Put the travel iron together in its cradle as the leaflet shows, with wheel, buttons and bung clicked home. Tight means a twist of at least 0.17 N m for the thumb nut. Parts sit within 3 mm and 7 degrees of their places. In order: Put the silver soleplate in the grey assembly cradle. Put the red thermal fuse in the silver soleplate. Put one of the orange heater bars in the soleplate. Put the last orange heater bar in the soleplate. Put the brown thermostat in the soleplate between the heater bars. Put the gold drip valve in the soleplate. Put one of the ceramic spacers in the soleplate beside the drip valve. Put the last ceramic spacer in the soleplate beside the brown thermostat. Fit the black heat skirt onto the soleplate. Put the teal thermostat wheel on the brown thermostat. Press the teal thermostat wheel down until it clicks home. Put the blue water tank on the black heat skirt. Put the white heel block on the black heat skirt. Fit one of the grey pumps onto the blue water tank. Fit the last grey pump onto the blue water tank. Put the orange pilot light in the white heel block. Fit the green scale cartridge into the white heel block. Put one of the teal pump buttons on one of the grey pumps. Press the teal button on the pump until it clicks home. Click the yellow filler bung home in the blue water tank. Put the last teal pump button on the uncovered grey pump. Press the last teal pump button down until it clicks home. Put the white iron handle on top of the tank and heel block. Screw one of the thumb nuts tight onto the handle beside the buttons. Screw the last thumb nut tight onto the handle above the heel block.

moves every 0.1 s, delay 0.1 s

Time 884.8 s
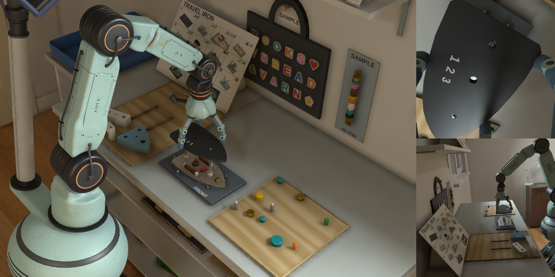C539 R497785607501600500578499562131t500420646i561535648m439534649e441671564

R501526500
R500528500
R500527500
R500520500
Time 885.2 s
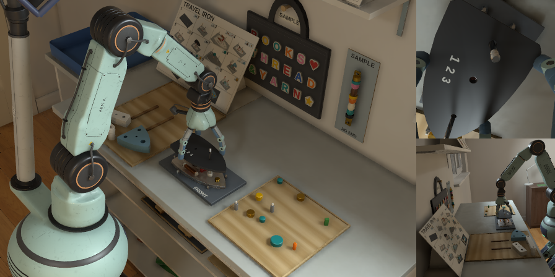C539 R497797607501600499578499562131t500420646i561535648m439534649e447675569

R500513500
R500506500
hold
hold
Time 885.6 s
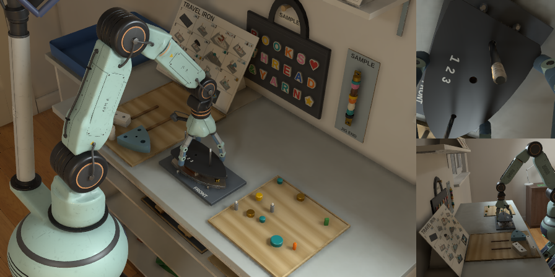C539 R497801607501600500578499562131t500420646i561535648m439534649e449676570

hold
R500500500
R500502500
R500503500
R500504500
R500505500
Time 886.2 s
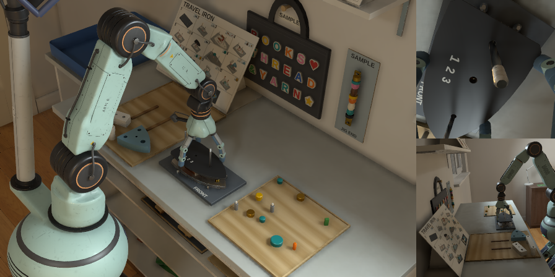C539 R497802607501600500578499562131t500420646i561535648m439534649e449676571

R500505500
R499504500
R500505500
R500505500
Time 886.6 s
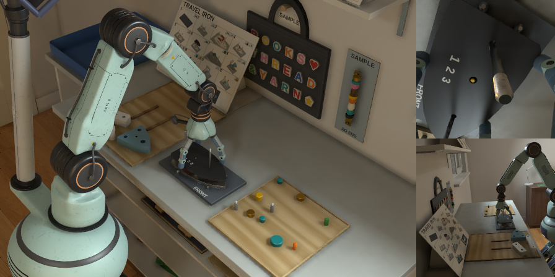C539 R497804607501600500578499562131t500420646i561535648m439534649e451677572

R500503500
R500502500
hold
hold
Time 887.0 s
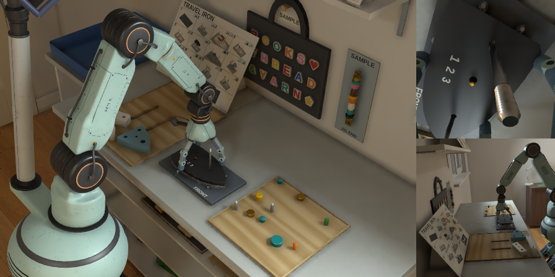C539 R497806607501600500578499562131t500420646i561535648m439534649e451678572

hold
Rt500511503i496494501m503494501
Rt500501500i500500501m500500501
Rt500498500i502501500m498501500
Rt500496499i504501500m496502500
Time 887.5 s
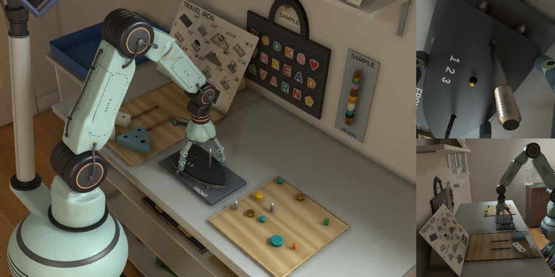C539 R497806607501600499578499562134t500418646i562537649m438536649e451678572

Rt500496500i507503499m495502499
Rt500499501i507504499m493503499
Rt500502501i505503499m495503498
hold
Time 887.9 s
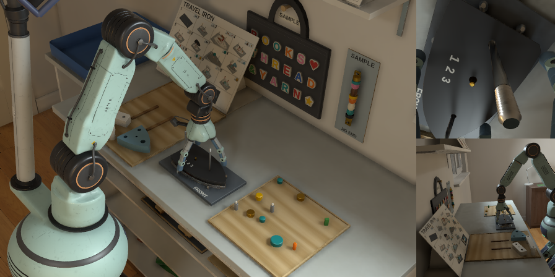C539 R497806607501600499578499562142t500416646i570540647m431539648e451678572

R500498500
R500495500t500501500m498501499
R500493500i501500499
R500492500
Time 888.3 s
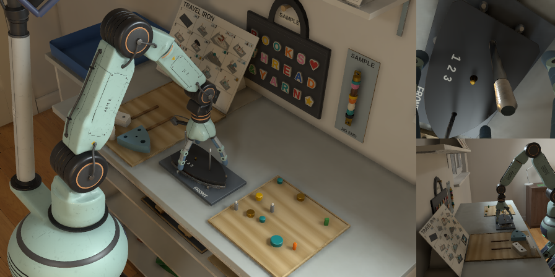C539 R497804607501600500578499562142t500418647i570541647m430540647e450677571

R500493500
Rm500501500
hold
hold
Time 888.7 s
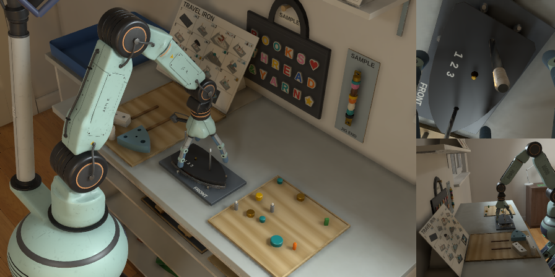C539 R497802607501600500578499562142t500418647i571541646m429541647e449676571

R502495497500499500500t500512500i489494500m510494500
R506491491
R515490478500497500500t500511500i490495500m509495500
R523493465500495500500t500507499i490495499m509495499
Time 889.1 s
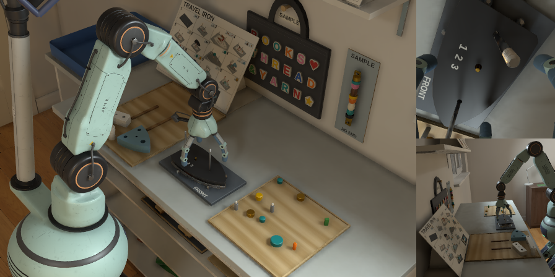C539 R500799602501600500577499564123t500430647i560535647m439535647e449675568

R530498454500494500500t500506500i490494500m509495500
R534503449500493500500t500505500i490494500m509495500
R536505446499492500500t500506500i489493500m510494500
R537505445499492500500t500507500i489494500m510494500
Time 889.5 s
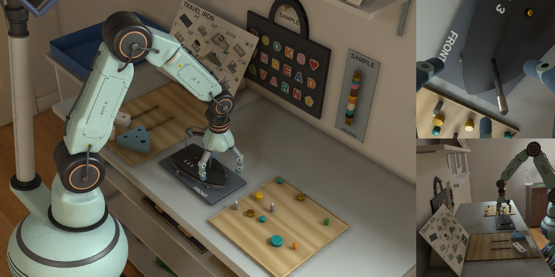C539 R514799581501600500570499572101t500438647i548528647m450529647e454676562

R537505445499493500500t500508500i489494500m510494500
R536505445499493500500t500508500i489494500m510494500
R536505445500492500500t500508500i490494500m510494500
R537505444500492499500t500508500i490494500m510494500
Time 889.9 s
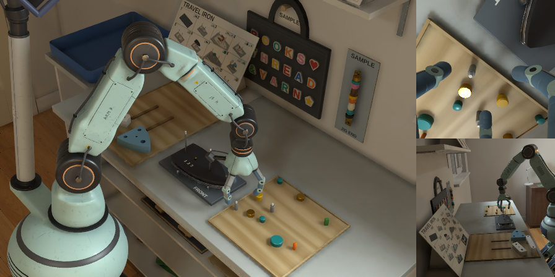C539 R530801557500600501561499579075t500448647i535520647m462522647e465681555

R536505446499493499500t500509500i491495500m511494500
R535506448499493500500t500512500i496497500m505497500
R533507451499493500500t500512500i497498500m505497500
R529507457499494499500t500512500m503498500
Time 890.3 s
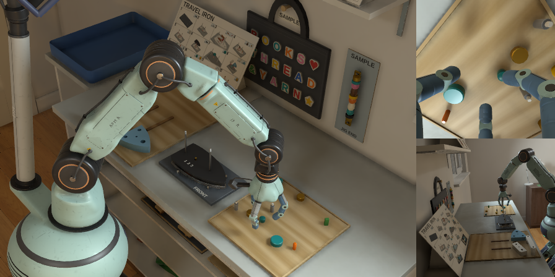C539 R545803534500600501552499586054t500461647i528516647m471517647e477688546

R520507470499496499500t500502499i496498499m505497499
R511507483t500505498i490495497m511494497
R504504494t500503499i498499499m503498499
Rt500509499i494496498m507496498
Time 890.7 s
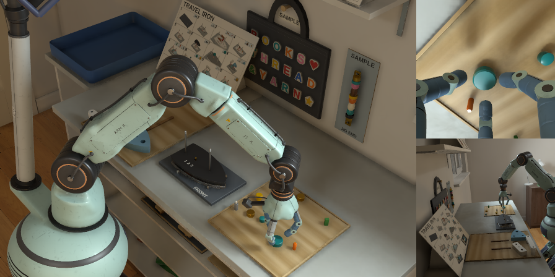C539 R551806525500600500549500587038t500468645i521512645m479512645e482693541

Rt500502501i505503502m495503501
R500500500500499500500
hold
R500500500500500500500
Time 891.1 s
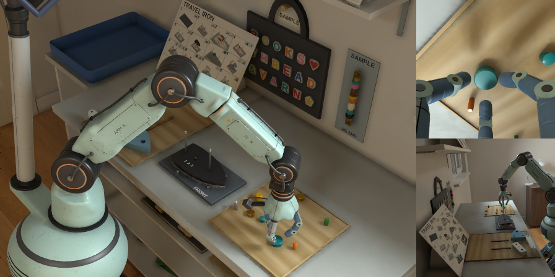C539 R551806525500600500548500588043t500470646i525515647m475514646e482693541

R500501501
R500506501
R500511500
R500513500
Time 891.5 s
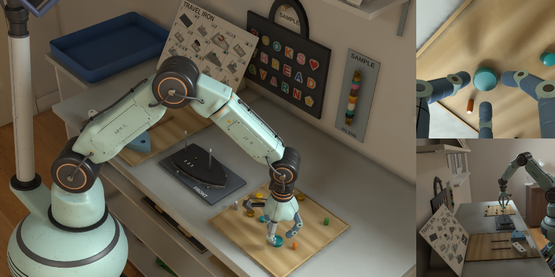C539 R551808525501600500548500588044t500470646i526515647m474515646e483694541

R500513500
R500508500
hold
hold
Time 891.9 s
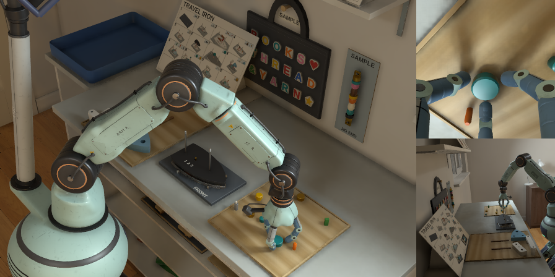C539 R551812525501600500548500588044t500470646i526515647m474515646e484695541

Rt500504500i496497500m503498500
hold
Rt500504500i495497500m503498500
Rt500504500i495497500m503498500
Rt500504500m503498500
